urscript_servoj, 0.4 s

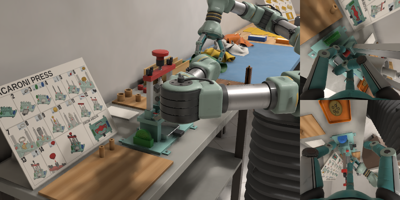R joints 101 55 -78 108 -97 102 72, 457 -198 229, 6 44 -90, -69 67 28, 77, tips 0 -47 147, 40 23 146, -40 23 146. L joints 90 38 -92 131 76 -103 -62, 533 116 124, 70 -10 -71, 70 -11 70, 31, tips 0 -28 102, 18 -11 147, -18 -10 147. Torso joints 276. Base. Camera 102 1189 620, 36 -86 -37, -92 -39 0
servoj([1.7596, 0.9663, -1.3547, 1.8891, -1.6958, 1.7763, 1.2589]) # right
rq_move(117) # right
set_thumb([0.000, -0.047, 0.147]) # right
set_index([0.040, 0.023, 0.146]) # right
set_middle([-0.040, 0.023, 0.146]) # right
servoj([1.5717, 0.6678, -1.5987, 2.2797, 1.3287, -1.7896, -1.0748]) # left
rq_move(199) # left
set_thumb([0.000, -0.028, 0.102]) # left
set_index([0.018, -0.011, 0.147]) # left
set_middle([-0.018, -0.010, 0.147]) # left
set_torso([0.276])
set_base([0.000, 0.000, 0.0000])

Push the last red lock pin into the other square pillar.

servoj([1.7597, 0.9663, -1.3544, 1.8902, -1.6958, 1.7763, 1.2599]) # right
rq_move(116) # right
set_index([0.041, 0.024, 0.146]) # right
set_middle([-0.040, 0.024, 0.146]) # right
servoj([1.6561, 0.7288, -1.5885, 2.3791, 1.4623, -1.8157, -1.0514]) # left
rq_move(198) # left
set_thumb([0.000, -0.029, 0.102]) # left
set_index([0.019, -0.011, 0.147]) # left
set_middle([-0.019, -0.010, 0.147]) # left
set_base([0.000, 0.000, 0.0002])
